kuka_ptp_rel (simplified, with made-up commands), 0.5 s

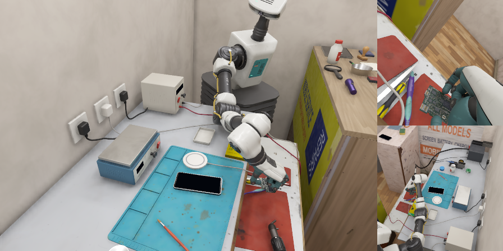R joints 74 28 61 53 -105 -58, 661 -378 67, 0 0 -100, 54 84 0, 25, tips 16 19 107, 16 74 108, 6 45 65, -10 41 58, -22 42 52. Torso joints 129. Camera 1041 -865 676, -74 38 -55, 45 89 1

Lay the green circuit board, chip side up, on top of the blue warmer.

PTP_REL {A1 0.25, A2 1.21, A3 5.91, A4 2.51, A5 -4.04, A6 4.89}
GRIP(10.1)
